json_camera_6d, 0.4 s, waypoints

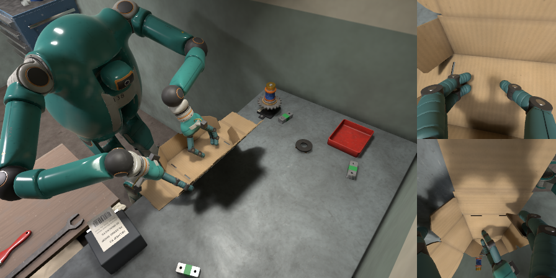R -124 114 897, 44 23 87, -76 -41 50, 126, tips 0 -101 127, 12 65 147, -12 72 147. L -4 34 992, 48 74 47, -63 66 -40, 50, tips 0 32 145, 12 -35 147, -12 -35 146. Base. Camera 1614, -10 -68 -72
{"right": {"position": [-0.124, 0.114, 0.897], "rotation": [-0.472, 0.882, 0.009, -0.762, -0.412, 0.500], "gripper": 0.126, "thumb": [0.000, -0.101, 0.127], "index": [0.012, 0.065, 0.147], "middle": [-0.012, 0.072, 0.147]}, "left": {"position": [-0.004, 0.034, 0.992], "rotation": [0.609, 0.097, -0.787, -0.628, 0.665, -0.404], "gripper": 0.050, "thumb": [0.000, 0.032, 0.145], "index": [0.012, -0.035, 0.147], "middle": [-0.012, -0.035, 0.146]}, "base": [0.000, 0.000, 0.000]}

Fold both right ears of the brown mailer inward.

{"right": {"position": [-0.112, 0.104, 0.903], "rotation": [-0.442, 0.893, 0.082, -0.759, -0.421, 0.497], "gripper": 0.094, "thumb": [0.000, -0.070, 0.143], "index": [0.012, 0.036, 0.149], "middle": [-0.012, 0.038, 0.149]}, "left": {"position": [-0.004, 0.045, 1.004], "rotation": [0.611, 0.124, -0.782, -0.625, 0.682, -0.380], "gripper": 0.073, "thumb": [0.000, 0.055, 0.146], "index": [0.012, -0.035, 0.147], "middle": [-0.012, -0.035, 0.146]}, "base": [0.000, 0.000, 0.000]}
